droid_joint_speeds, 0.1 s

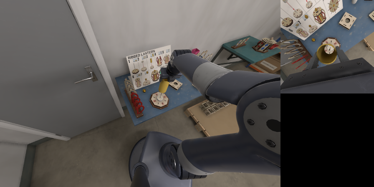R joints -23 11 99 0 50 0, 445 167 266, 31 13 -94, 39 -92 0, 57. Torso joints 503. Base. Camera 7 179 716, 52 19 -83, 35 -94 0

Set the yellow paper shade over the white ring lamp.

[0.00, 0.43, 0.39, 0.00, -0.82, 0.00, 0.50, 0.000, 0.000, 0.000, 0.00]
